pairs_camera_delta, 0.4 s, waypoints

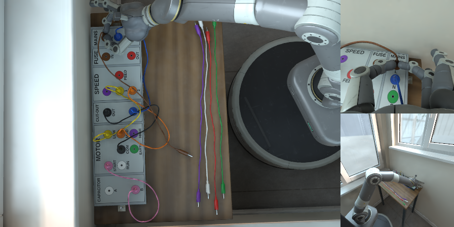R -201 -245 1341, -79 18 59, -13 -98 12, 4, tips 0 -15 159, 30 95 176, 0 12 161, -30 95 176. Base. Camera 1373, -1 -12 -99

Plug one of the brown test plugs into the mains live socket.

position x=+0 y=+0 z=+0 rotation rx=-0.5 ry=+0.8 rz=-0.1 grip=+2 thumb thumb_x=+0 thumb_y=-2 thumb_z=+0 index index_x=+0 index_y=-1 index_z=+0 middle middle_x=+0 middle_y=+2 middle_z=+0 ring ring_x=+0 ring_y=+0 ring_z=+0 | base forward=+0 left=+0 turn_left=+0.0
